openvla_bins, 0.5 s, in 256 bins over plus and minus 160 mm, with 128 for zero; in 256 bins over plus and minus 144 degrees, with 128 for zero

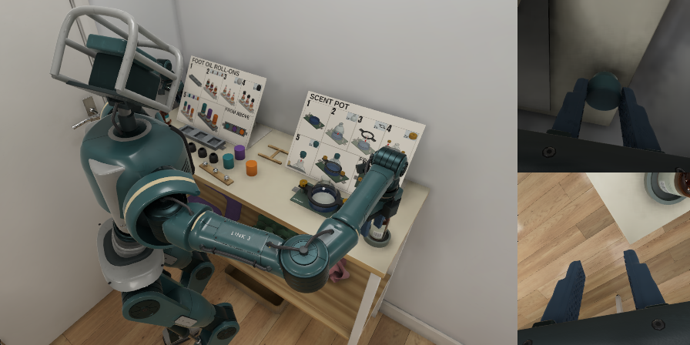R 289 140 889, 2 77 64, 84 -36 41, 40. L -382 -351 1700, 20 58 79, -81 -36 47, 32. Base. Camera 855, -2 -77 -64

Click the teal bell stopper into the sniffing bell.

128 128 128 128 128 128 93 113 119 95 128 128 128 51 128 128 128
